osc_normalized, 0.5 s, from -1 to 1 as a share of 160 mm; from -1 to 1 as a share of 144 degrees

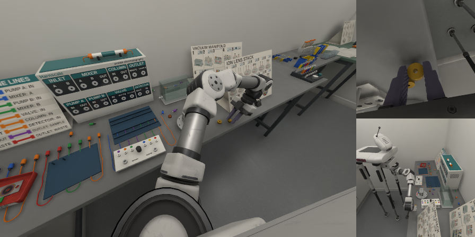R 612 -426 27, -7 43 -90, -99 -15 1, 23. Base. Camera 248 -21 505, 67 -18 -71, -26 -96 0

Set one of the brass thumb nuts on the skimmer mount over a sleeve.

[0.011, 0.014, 0.045, -0.142, -0.022, 0.002, 1.00, 0.000, 0.000, 0.000]
